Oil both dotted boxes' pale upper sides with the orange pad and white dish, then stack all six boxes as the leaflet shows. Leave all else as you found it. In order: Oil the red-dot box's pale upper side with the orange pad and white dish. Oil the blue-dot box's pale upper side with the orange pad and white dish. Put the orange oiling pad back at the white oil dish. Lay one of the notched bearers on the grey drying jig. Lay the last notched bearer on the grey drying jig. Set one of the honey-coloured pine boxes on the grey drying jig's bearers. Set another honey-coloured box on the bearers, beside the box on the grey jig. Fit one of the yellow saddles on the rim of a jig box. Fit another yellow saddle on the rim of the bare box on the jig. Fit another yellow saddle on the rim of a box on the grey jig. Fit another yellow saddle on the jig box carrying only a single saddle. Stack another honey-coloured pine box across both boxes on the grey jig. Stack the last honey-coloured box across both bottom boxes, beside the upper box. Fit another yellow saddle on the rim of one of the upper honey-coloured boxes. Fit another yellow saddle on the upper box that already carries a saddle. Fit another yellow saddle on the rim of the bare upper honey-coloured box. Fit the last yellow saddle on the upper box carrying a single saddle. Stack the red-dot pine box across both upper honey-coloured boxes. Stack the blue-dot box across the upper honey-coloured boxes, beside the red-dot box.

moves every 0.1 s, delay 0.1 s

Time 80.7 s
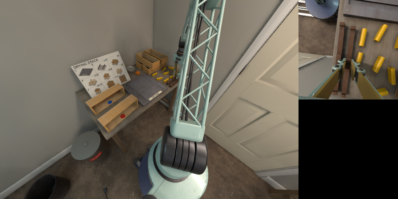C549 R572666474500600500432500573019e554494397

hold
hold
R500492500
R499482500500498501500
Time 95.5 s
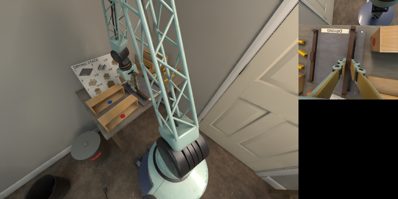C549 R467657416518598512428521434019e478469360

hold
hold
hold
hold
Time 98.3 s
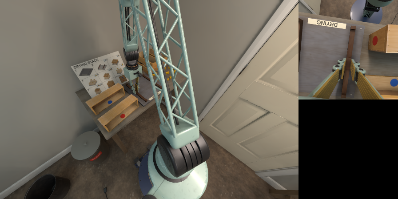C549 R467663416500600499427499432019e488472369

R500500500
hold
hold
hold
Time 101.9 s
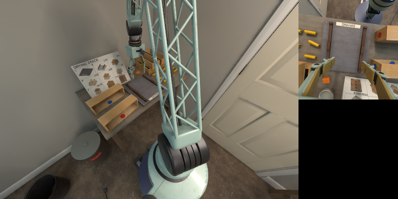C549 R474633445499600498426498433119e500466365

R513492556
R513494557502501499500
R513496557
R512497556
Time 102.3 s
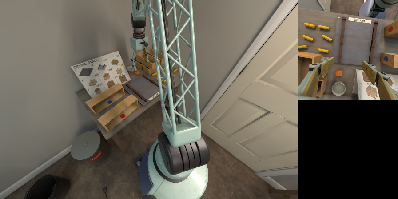C549 R479628467499600498425498434119e503474377

R513498557
R513499557
R514501557502501499500
R514501556
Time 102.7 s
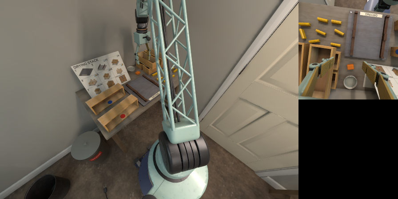C549 R486627493500600498425498434119e505490394

R513502557503501500500
R513502556
R512503552
R509503545
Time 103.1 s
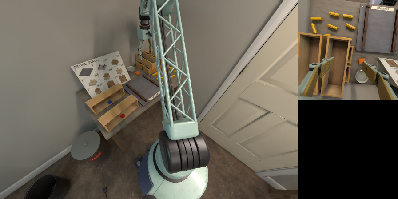C549 R491626516500600498424498435119e508506408

R507502533
R505502520
R502501509
hold
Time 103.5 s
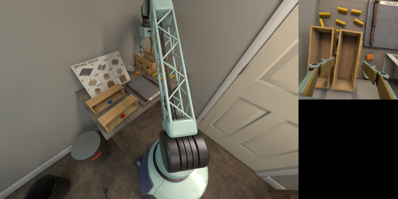C549 R494627527500600498424499435119e509515415

hold
hold
hold
R500506501500501500503
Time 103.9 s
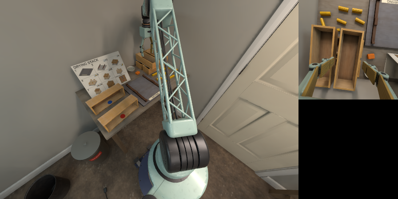C549 R494627528500600500424500435119e509515414

R499513501
R499521501500500500500
R499523500
R500521499
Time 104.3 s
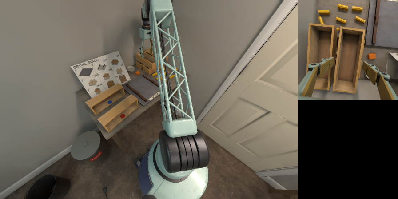C549 R494633528500600500424500435122e509517416

R500515499
R500506500
hold
hold
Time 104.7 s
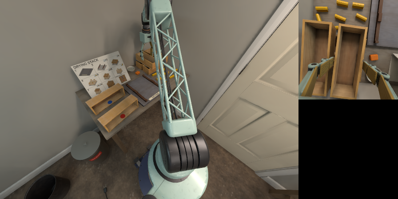C549 R494638528500600500424500435122e508518416

R500500500500500500479
hold
hold
hold
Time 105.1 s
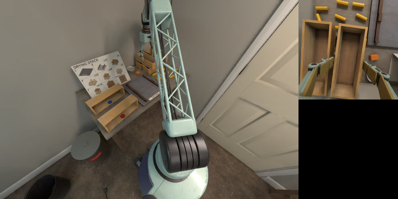C549 R494638528500600500424500435112e508518416

hold
hold
hold
hold
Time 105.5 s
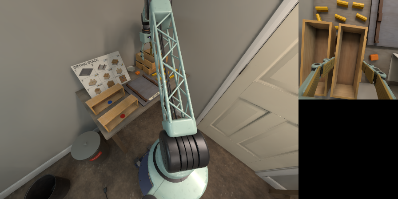C549 R494638528500600500424500435110e508518416

R500494499
R500488495500502500500
R501484480500507500500
R503486464500512500500
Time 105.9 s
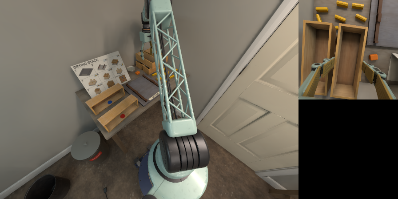C549 R494635527500600500422500437110e509514413

R504487452500516501500
R505490447499518501500
R505494447498519501500
R504496450497519501500
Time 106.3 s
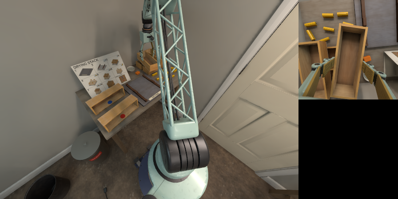C549 R495631507499600503409500458110e510493398

R504497452497519501500
R504498453497519500500
R504498454497519500500
R504498455497519501500
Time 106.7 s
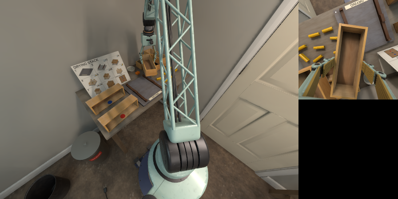C549 R497631487498600503401498485110e512480385

R504498455497518501500
R504499455498518501500
R504499456498519501500
R504500456498519501500
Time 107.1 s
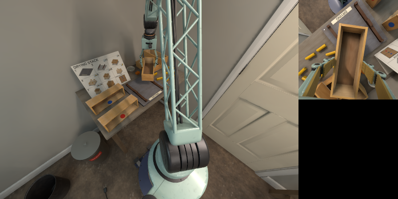C549 R498631470497600503400497509110e513472376

R504501455497519501500
R504502454497519500500
R504503453498519500500
R503504452498518501500
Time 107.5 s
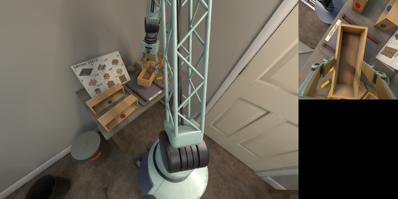C549 R499632449496600504409495541110e514463362

R504507450498518501500
R504511450498518501500
R504516455498517501500
R503519463498514500500
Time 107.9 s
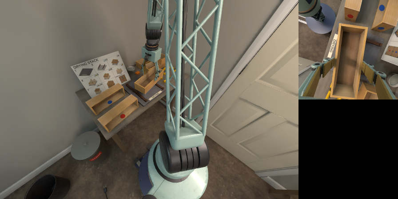C549 R501635431496600505421493561110e515458354

R502519478497509500500
R500515490497505500500
R500508498498502500500
hold
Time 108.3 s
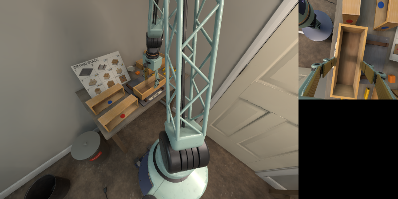C549 R501643420496600504432495573110e514459355

hold
hold
hold
hold
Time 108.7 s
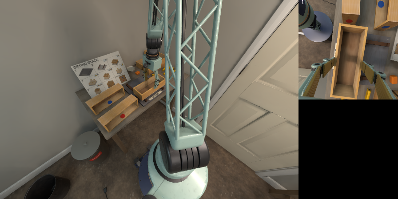C549 R502643420496600504432495573110e514459355

hold
R500503500
R500506500
R500507500
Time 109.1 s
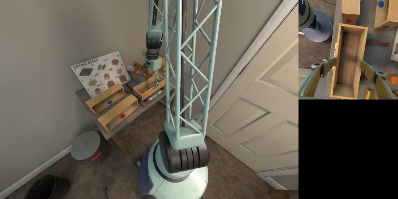C549 R501644420496600504432495573110e514459355

R500505499
R501503499500501499500
R501501499
R500501500498500498500
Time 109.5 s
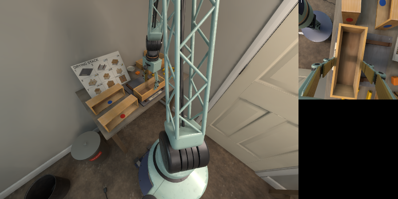C549 R502646420497600504432495573110e514460357

R499503501497500498500
R498504502497500497500
R498503502498500498500
hold
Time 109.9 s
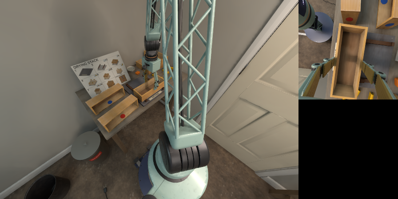C549 R501648420500600500432500574110e512462361

R500500501
R500500499501500500500
hold
hold
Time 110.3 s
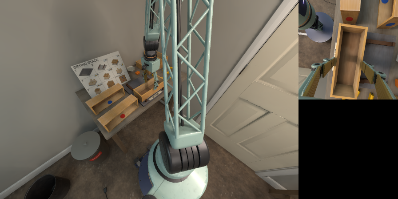C549 R501648421500600500432500573110e512462361

R500500501500500499515
hold
R500501500500500500500
hold
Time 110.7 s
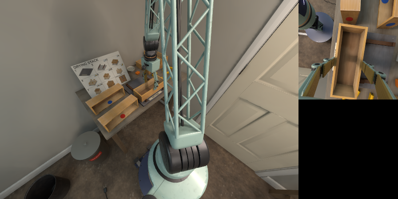C549 R501648421500600500432500573119e512462361

R500500500
hold
hold
hold
